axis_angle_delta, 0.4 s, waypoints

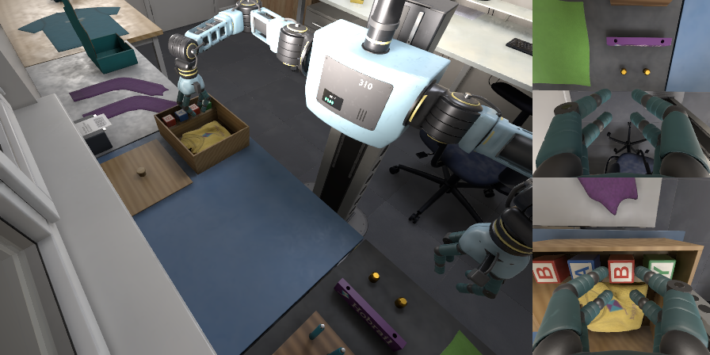R 303 -472 85, 1 2 -100, -100 9 -1, 34, tips 19 -24 132, 19 25 131, -19 20 131, -19 -20 130. L 348 406 222, 1 0 -100, -11 -99 0, 26, tips 19 21 131, 19 -21 131, -19 -21 131, -19 21 131. Base. Camera 741 259 716, -48 -41 -78, -69 73 4

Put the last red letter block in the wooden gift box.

right gripper: 4.1; thumb: 0.0 -0.3 0.0; index: 0.0 0.4 0.0; middle: 0.0 0.3 0.0; ring: 0.0 -0.3 0.0
left position: 0.0 0.0 0.0; thumb: 0.0 -0.1 0.0; index: 0.0 0.0 0.0; middle: 0.0 0.0 0.0; ring: 0.0 0.1 0.0
base: 0.0 0.0 0.0
